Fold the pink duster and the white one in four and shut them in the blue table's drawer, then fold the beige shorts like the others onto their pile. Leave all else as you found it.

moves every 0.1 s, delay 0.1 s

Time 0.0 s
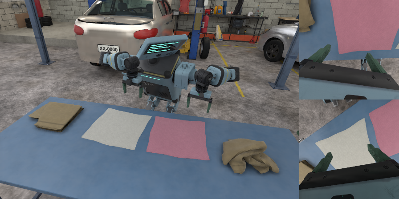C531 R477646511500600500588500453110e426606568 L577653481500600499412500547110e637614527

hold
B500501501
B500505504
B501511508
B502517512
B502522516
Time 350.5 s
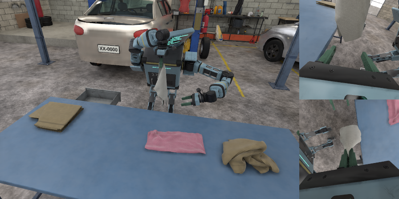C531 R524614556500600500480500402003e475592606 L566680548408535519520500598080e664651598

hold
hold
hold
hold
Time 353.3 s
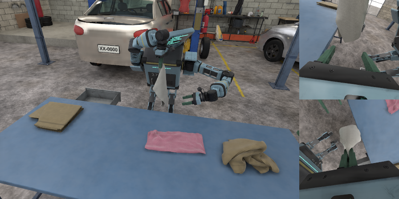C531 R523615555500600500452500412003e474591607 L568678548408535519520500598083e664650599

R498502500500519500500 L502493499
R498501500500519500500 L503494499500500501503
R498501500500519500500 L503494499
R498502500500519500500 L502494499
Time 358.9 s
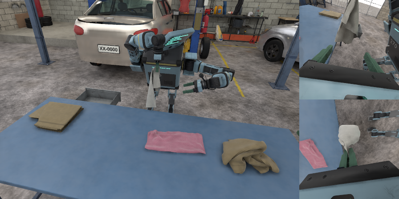C531 R517622554500600500506500600003e468587611 L565652547408534518520500598099e663643597

hold
hold
hold
hold
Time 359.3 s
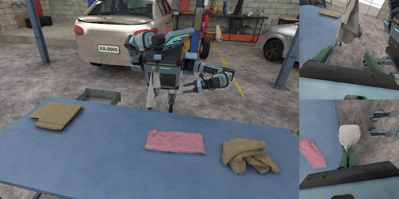C531 R517622554500600500506500600003e468587611 L565652547408534518520500598099e663643597

hold
R500500500500499500500
R500500500500497500500 L500500501
R500500501500493500500 L499500503500499501500
R500500501500490500500 L498501504500498501495
R501500502500487500500 L498501506500498501500
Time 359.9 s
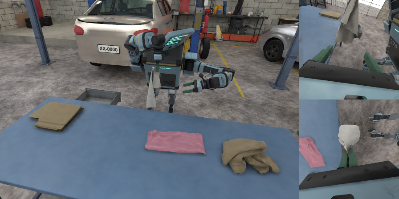C531 R517622555500600500499500600003e468587611 L565652548407534518519501598099e664643597

R501500502500484500500 L497501507501497501492
R501500502500482500500 L497501507501497501500
R501500502500482500500 L497501507500497501497
R501500502500482500500 L497500507500497502500
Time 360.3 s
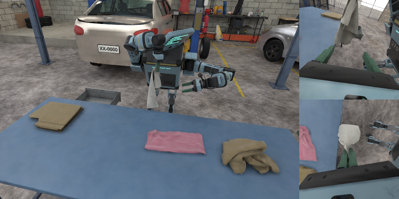C531 R518622555500600500475500597003e467588610 L564652551406532514515500599087e666644600

R501500502500482500500 L497500508500497502496
R500500502500482500500 L498501508500497501500
R501500502500481500500 L498501508500497501496
R501499502500481500500 L497501507500497501500
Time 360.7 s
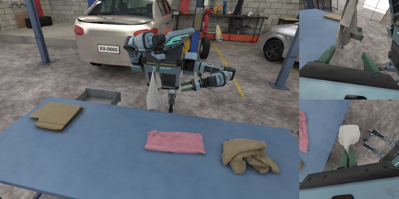C531 R518622556500600500446500584003e466589609 L562653554405530509510501600079e668644604

R501500502500482500500 L497501507500497502496
R501500502500482500500 L497501507500497502500
R501500502500482500500 L497501508500497501497
R501500502500482500500 L497501507500497501500
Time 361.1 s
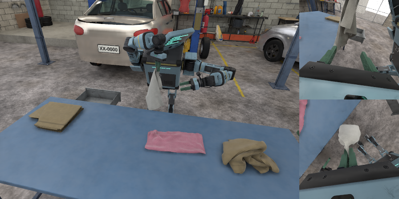C531 R518622557500600500427500569003e465590608 L561653557404528505505501600072e670644606

R501500502500482500500 L497501507501497501496
R501500502500482500500 L497501507501497501500
R501500502500482500500 L498501508500497502496
R501500502499482500500 L498500508500497502500
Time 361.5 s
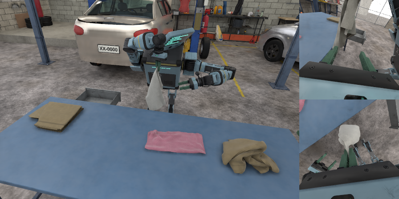C531 R519622558500600500411500546003e465591608 L559653560403526501501500600064e671644609

R501500502499482500500 L497500507500497501497
R501500502500482500500 L497501507500497501500
R501500502500482500500 L497501507500497501496
R501500502500482500500 L497501507500497502500
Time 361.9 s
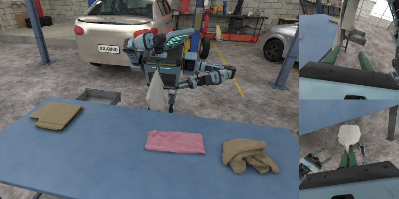C531 R519622559500600500402500521003e464592607 L558654563403524496496501600057e673644612

R501500502500482500500 L497501508500497502496
R501500502500482500500 L498501508500497501500
R501500502500483500500e499500500 L498500507500497501500
R500500501500486500500 L498500506500498501500
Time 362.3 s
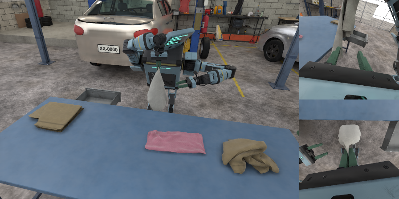C531 R520622560500600500400500490003e463593606 L557654567403522491491501600053e674644615

R500500501500488500500 L498501504500498501500
R501500501500492500500 L499501503
R501500500500495500500 L500500502500499500497
L500500501
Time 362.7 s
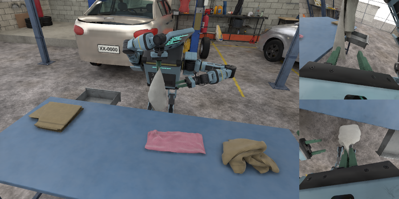C531 R520622560500600500403500477003e463594606 L556654568403521489489500599050e674643616

R500500500
hold
hold
hold
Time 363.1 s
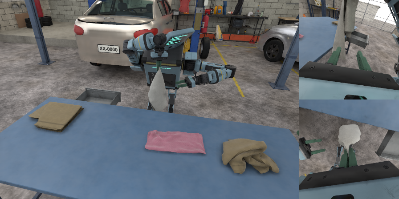C531 R520622560500600500403500477003e463594606 L556654568403521489489501599050e674643616

hold
hold
hold
hold
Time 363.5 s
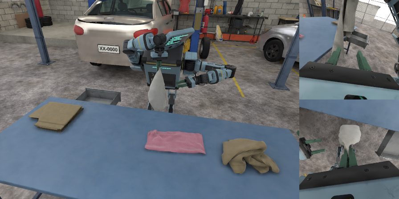C531 R520622560500600500403500477003e463594606 L556654568403521489489501599050e674643616

hold
hold
hold
hold
hold
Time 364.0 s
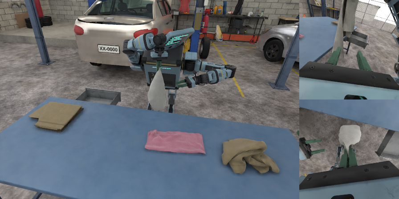C531 R520622560500600500403500477003e463594606 L556654568403521489489501599050e674643616

hold
hold
hold
hold
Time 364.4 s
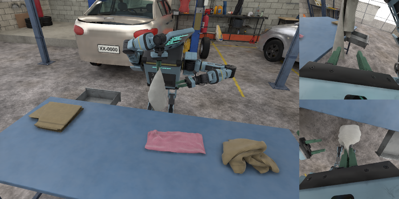C531 R520622560500600500403500477003e463594606 L556654568403521489489501599050e674643616

hold
hold
hold
hold
R500500500500501500500 L499500499
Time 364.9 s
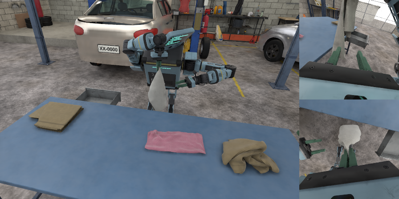C531 R520622560500600500403500477003e463594606 L556654568403521489489501599050e674643616

R500500500500503500500 L497500498500500501500
R500500499500507500500 L495500497
R501500499500510500500 L494499495500500501500
R501499498500513500500 L492499493500500502500
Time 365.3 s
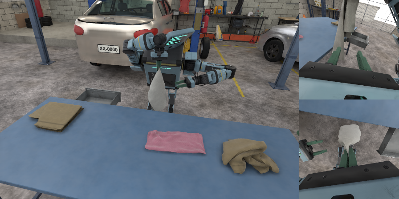C531 R520622560500600500401500484003e463594606 L554654567403520489489500599050e674644614

R501499498500515500500 L489499492500500502497e494500487
R501500498500517500500 L488500492500500502500
R501500498500518500500 L488499491500500502500
R502500498500518500500 L489499491500500502500
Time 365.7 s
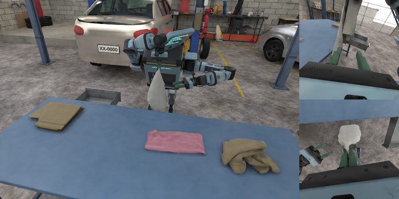C531 R520622559500600500401500511003e465593606 L549654563402517489489500599047e670645607

R502500498500517500500 L489499491500500502500
R501500498500517500500 L488499491500500502500e492510488
R501500498500518500500 L488499491500500502496e489512487
R501500498500518500500 L489500491500499502500e490511489
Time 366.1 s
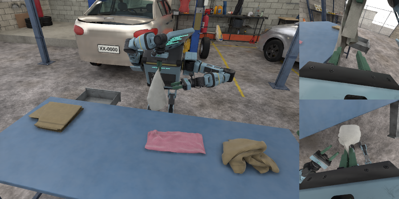C531 R521622558500600500407500537003e466592607 L545653559402514490489500599043e666648601

R501500498500516500500 L489499492500499502500
R501500498500514500500 L490499494500500502500
R501500498500512500500 L492499494
R500500499500508500500 L496500496500500501500
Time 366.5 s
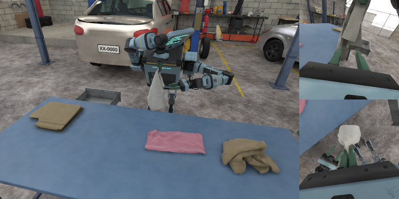C531 R521622558500600500416500555003e467591607 L541653556401511489489500599043e664651598

R500500500500504500500 L498500498
R500500500500502500500 L499500499
hold
hold
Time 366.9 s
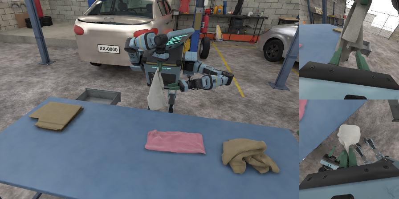C531 R522622557500600500420500560003e468591607 L540653555401511489489500599043e663651597

hold
hold
hold
hold
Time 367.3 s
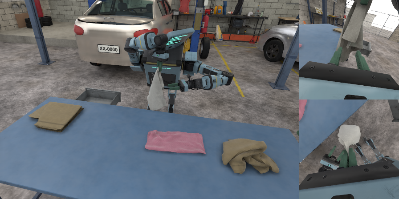C531 R522622557500600500420500560003e468591607 L540653555401511489489500599043e663651597

hold
hold
hold
hold
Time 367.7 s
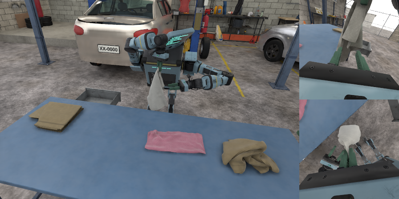C531 R522622557500600500420500560003e468591607 L540653555401511489489500599043e663651597

hold
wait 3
L499500500
L497500500
L494501499500500500497
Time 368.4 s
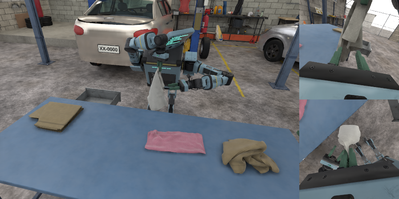C531 R522622557500600500420500560003e468591607 L540653555401511489489500599043e662651597

L490501498
L486501498500500500497
L483502498
L482502497
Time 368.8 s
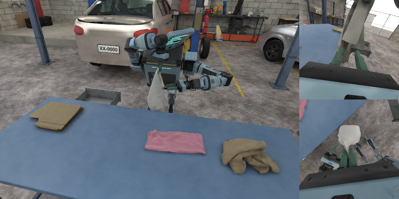C531 R522622557500600500420500560003e468591607 L535653554401511489489500599037e660651593

L483502497
L484502498500500500497
L488501498
L493501498
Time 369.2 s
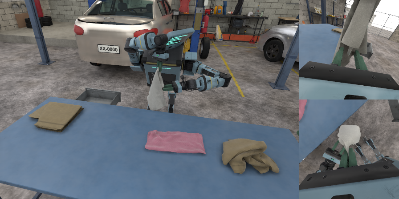C531 R522622557500600500420500560003e468591607 L528654552401511489489500599034e654651587

L497500499
hold
L500500501
L500500501500500500466
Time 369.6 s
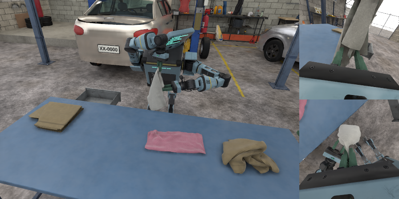C531 R522622557500600500420500560003e468591607 L526654552401511489489500599034e653651586

L500500500
hold
hold
hold
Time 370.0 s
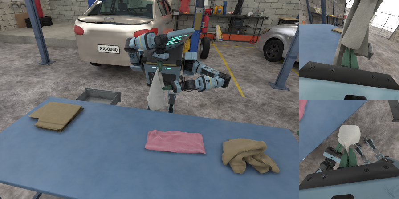C531 R522622557500600500420500560003e468591607 L526654552401511489489500599002e653650586

hold
hold
hold
hold
hold
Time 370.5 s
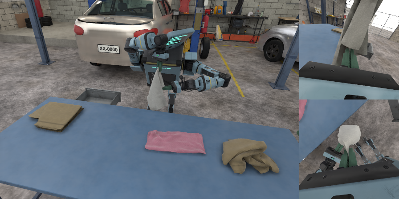C531 R522622557500600500420500560003e468591607 L526654552401511489489500599002e653651586

hold
L501500500
R500500500500498500500 L504499500500500499500
R499501501500496500500 L509497500500501498500
R497502501500493500500 L517493500500502495500
R496502501500489500500 L523491500500502493500
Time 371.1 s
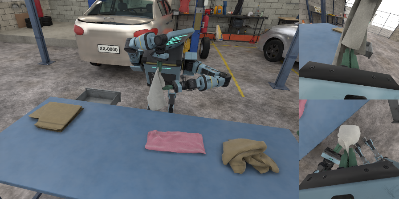C531 R521622558500600500417500556003e467591607 L529653552401513490490500599002e654650587

R494503501500486500500 L523488499500503490500
R493504502500483500500 L520487498500504488500
R493505502499482499500e489501501 L516485497500503486500e503475503
R494505501499482498500 L514485497500503486500e499474500
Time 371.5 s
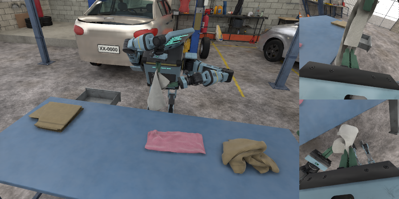C531 R519624558501600500406501533003e463593607 L539647552405531495495500600002e659640591

R495504501498481497500 L513485497499503485500
R496505501498481496500 L512486497499503485500
R495505501497482495500 L510485498500503485500
R495504501497483495500 L508485498500503486500
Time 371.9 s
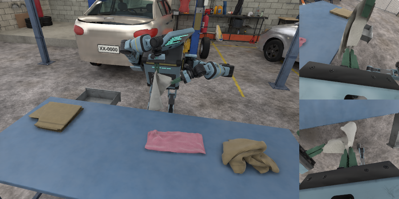C531 R517626558506600498401506509004e458594606 L544641551412548498499501600002e657633591

R495504502498486496500 L506487498500503488500
R496503502499488497500 L505490498500502490500
R496503501500492499500 L504493498499501493500
R496502500500495500521 L503495498499501495500
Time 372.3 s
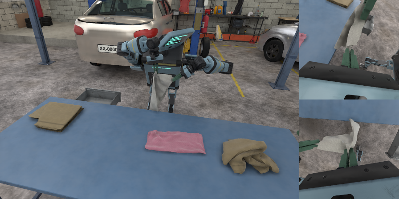C531 R516628559514599497402514488005e451598606 L545636551423563502503500600002e652624587

L504494498499502493500
R498500501500499501537 L504491499499503489500
L502491500499503487500
L502492500499503487500e482479495
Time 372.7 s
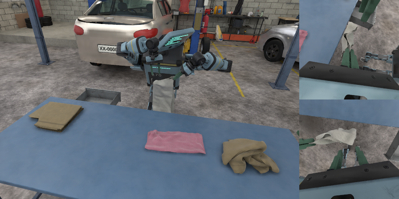C531 R515628559514599497402513485047e450599606 L547633551431572504506500600002e649621585

R499500500500499499500 L501495500499503491500
R498499501499497499500 L500497500499501496500
R496500502498495498500 L500499499499501498500
R494500502497493497503 L501498500499501497500
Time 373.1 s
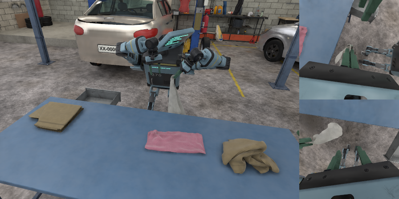C531 R515628559515599496403514482050e449599606 L547631551440580505508500600002e643615584

R491501503496490496500 L500496500499501495500
R489501505495487495503 L500495500499501494500
R489501505494486494500 L500495500499501494500
R489502505494486494500 L500495500499501494500e489495496
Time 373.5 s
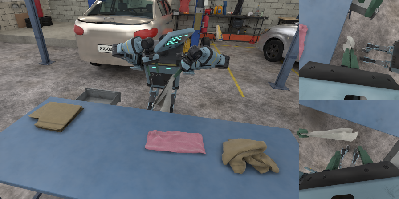C531 R510629561524597493409520463055e439603608 L548629551447585505510501600002e640611583

R489502505494486494500 L500495500499502493500e488497495
R489502505494486495504 L500495500499502493500e487496495
R490503505495486495500 L499494500499501494500
R491503505495486494500 L499494500499501494500
